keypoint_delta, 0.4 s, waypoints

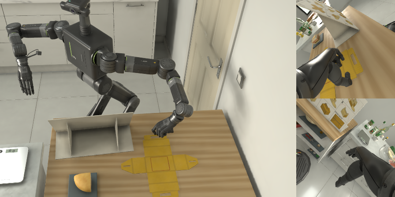R -641 1344 1491, 0 100 0, 34 0 -94, 96, tips 15 -12 123, 21 106 124, 4 106 125, -13 107 122, -28 104 102. L 147 1415 1208, 4 100 3, 98 -5 19, 28, tips 16 -17 107, 16 -77 108, 6 -44 74, -10 -40 66, -22 -39 60. Base. Camera 1466, 3 69 73, 100 -5 0

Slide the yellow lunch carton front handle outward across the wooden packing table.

R500500500t500500500r500500500 L515531522493502491483498496t501500501i500500500m500500499r500500500l501500500 B500500500
